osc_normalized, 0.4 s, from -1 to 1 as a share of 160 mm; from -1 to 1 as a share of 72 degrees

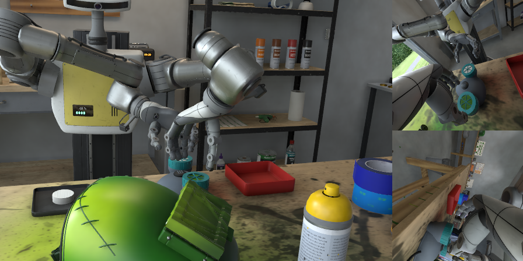R 505 236 88, 89 18 -42, -20 98 0, 73, tips 11 6 134, 25 95 136, 6 96 135, -11 96 131. L 676 270 117, 0 0 -100, 77 64 0, 72, tips 11 -7 134, 25 -95 136, 6 -95 135, -11 -95 131. Camera 1531 144 433, -95 14 -28, 13 99 5

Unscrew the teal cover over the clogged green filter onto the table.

[0.211, 0.035, -0.103, 0.000, 0.000, 0.000, -0.41, 0.000, 0.000, 0.000, 0.000, 0.000, 0.000, 0.000, 0.000, 0.000, 0.000, 0.000, 0.000, 0.017, 0.002, -0.246, 0.000, 0.000, 0.000, -0.17, 0.005, -0.048, 0.004, 0.000, 0.032, 0.000, 0.000, 0.042, 0.000, 0.000, 0.040, 0.000]
